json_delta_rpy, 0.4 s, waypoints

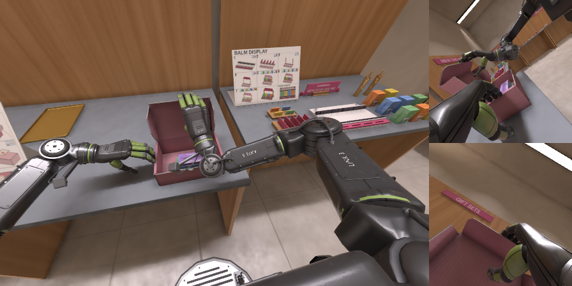R 558 -21 1067, 97 16 -18, 17 4 98, 67, tips 15 7 124, 21 93 126, 4 86 125, -12 86 121, -27 88 108. L 472 152 917, 2 -52 -85, -2 85 -52, 71, tips 15 -4 124, 21 -89 125, 4 -91 125, -12 -90 122, -27 -90 109. Base. Camera 99 -17 1357, 68 -16 -71, -23 -97 0

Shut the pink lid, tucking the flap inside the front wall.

{"right": {"position": {"x": -42.2, "y": 10.0, "z": 53.9}, "rotation": {"roll": 0.4, "pitch": -0.5, "yaw": -0.2}, "grip": 0.56, "thumb": {"thumb_x": 0.0, "thumb_y": 13.3, "thumb_z": 0.0}, "index": {"index_x": 0.1, "index_y": -5.7, "index_z": 0.3}, "middle": {"middle_x": 0.0, "middle_y": -6.9, "middle_z": 0.1}, "ring": {"ring_x": 0.0, "ring_y": -4.5, "ring_z": 0.1}, "little": {"little_x": -0.8, "little_y": 6.2, "little_z": -0.9}}, "left": {"position": {"x": -1.5, "y": -0.1, "z": -8.9}, "rotation": {"roll": 1.6, "pitch": 0.6, "yaw": -0.1}, "grip": 0.59, "thumb": {"thumb_x": 0.1, "thumb_y": -0.1, "thumb_z": 0.0}, "index": {"index_x": 0.1, "index_y": -0.4, "index_z": 0.0}, "middle": {"middle_x": -0.5, "middle_y": 13.3, "middle_z": -0.1}, "ring": {"ring_x": 0.1, "ring_y": 0.4, "ring_z": -0.1}, "little": {"little_x": -0.5, "little_y": -1.4, "little_z": -0.5}}, "base": {"forward": -0.4, "left": 0.1, "turn_left": 0.0}}
